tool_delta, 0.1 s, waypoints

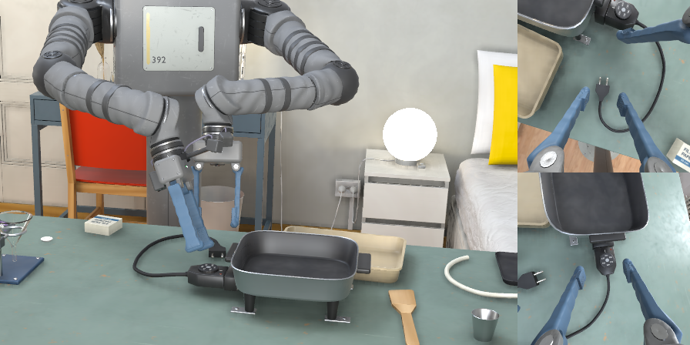R -94 547 1458, 36 86 -36, -15 -33 -93, 77. L -69 562 1629, 2 94 -34, -100 0 -5, 57. Camera 633, 1 27 96, 100 -3 0

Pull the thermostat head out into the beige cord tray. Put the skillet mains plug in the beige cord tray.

R500500505499500500500 L501500503499501501500
